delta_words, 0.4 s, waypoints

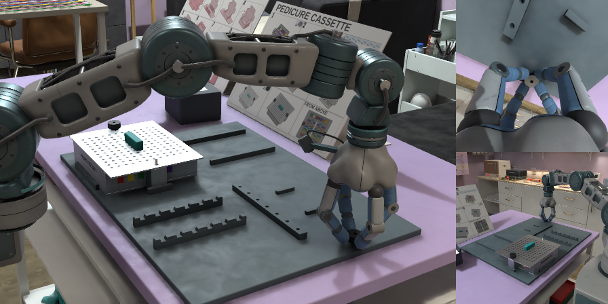R 217 513 887, 0 100 0, 96 0 27, 21, tips 0 -21 156, 20 0 156, 0 20 156, -20 0 156. Base. Camera 544, 1 39 92, 100 -2 0

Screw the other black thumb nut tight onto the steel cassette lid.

R left 9 up 35 away 5 ccw 2 close 15t500508496i484500492m500486492r515500492 B500500500
